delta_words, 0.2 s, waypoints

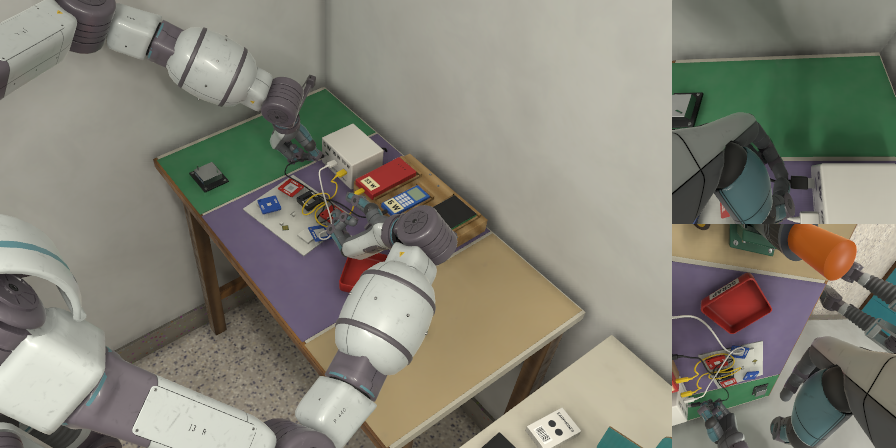R 27 1022 985, -39 6 92, -59 75 -30, 12, tips 21 35 153, 23 81 155, 9 54 93. L -53 1189 1309, 59 81 -4, 70 -53 -48, 0, tips 25 -47 134, 28 -64 136, 9 -56 78. Base. Camera 1234, 1 74 68, 100 -1 0

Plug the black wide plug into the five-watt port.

R right 0 open 1t500500500i500500500m500500500 L right 1 down 1 open 1t501487493i502512492m500501500 B500500500
